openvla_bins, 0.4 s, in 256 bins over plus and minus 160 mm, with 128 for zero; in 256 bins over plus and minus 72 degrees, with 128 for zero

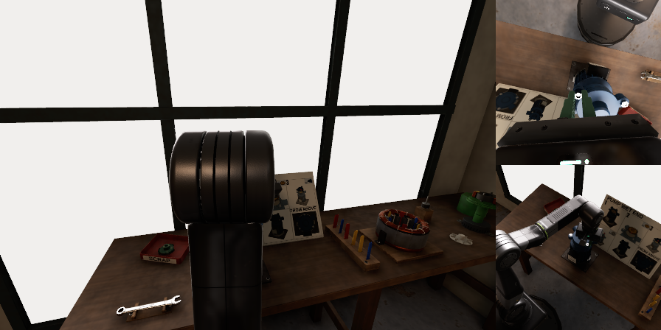R 37 175 654, 0 95 30, -86 16 -49, 12. Base. Camera 1350, 0 -95 -30

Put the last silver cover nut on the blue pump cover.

128 128 128 128 128 128 63 128 128 128
